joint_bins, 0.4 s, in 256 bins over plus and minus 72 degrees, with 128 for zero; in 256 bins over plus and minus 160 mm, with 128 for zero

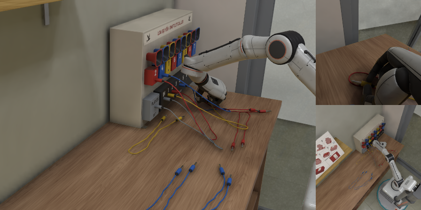R joints 20 51 67 -73 82 128, 688 -426 8, 31 -37 -88, -77 -64 0, 0, tips 25 51 155, 26 79 157, 9 62 93, -14 58 83, -31 58 75. Torso joints 425. Base. Camera 173 1243 684, 39 -84 -37, -90 -43 4

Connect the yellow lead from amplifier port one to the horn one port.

129 124 130 128 129 125 1 128 128 128 129 127 127 128 130 126 127 129 126 127 129 126 128 128 128 128
